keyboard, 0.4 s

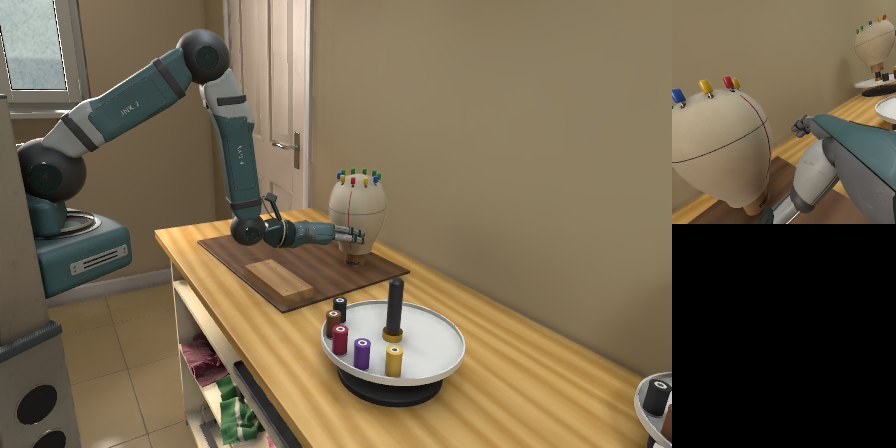R 7 386 1059, 42 43 80, 91 -14 -39, 96, tips 15 -31 112, 21 124 112, 4 125 114. Camera 1308, 1 32 95, 100 -3 0

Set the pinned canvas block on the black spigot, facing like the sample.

> d28 f49 w26 i12 e1 j2
